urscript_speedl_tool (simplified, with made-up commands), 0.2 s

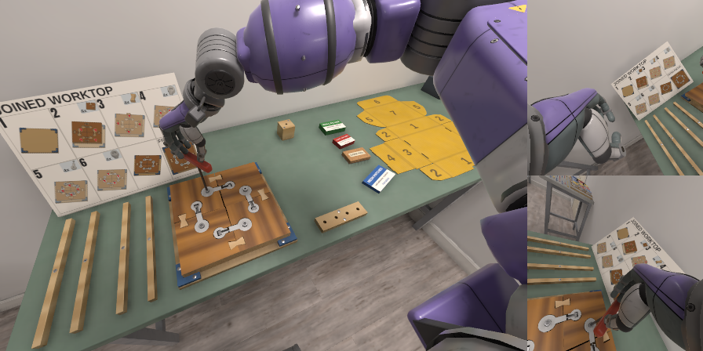R -164 309 330, 1 100 0, -94 1 34, 33, tips 15 23 124, 21 71 126, 4 71 125, -12 72 122. L -494 95 76, 0 100 0, 38 0 -93, 12, tips 18 -28 106, 18 -66 108, 6 -43 74, -10 -40 65. Base. Head -22 49. Camera 502, 0 76 65, 100 0 0

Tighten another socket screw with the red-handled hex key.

right: speedl(in_tool([0.001, -0.015, -0.002, -0.02, -0.01, -1.41]), a=5)
right: rq_move(166)
right: set_thumb([0.000, 0.000, 0.000])
right: set_index([0.000, 0.000, 0.000])
right: set_middle([0.000, 0.000, 0.000])
right: set_ring([0.000, 0.000, 0.000])
left: speedl(in_tool([0.000, 0.000, 0.000, 0.00, 0.00, 0.00]), a=5)
left: rq_move(222)
left: set_thumb([0.000, 0.000, 0.000])
left: set_index([0.000, 0.000, 0.000])
left: set_middle([0.000, 0.000, 0.000])
left: set_ring([0.000, 0.000, 0.000])
set_base([0.000, 0.000, 0.00])
set_head([0.00, 0.00])
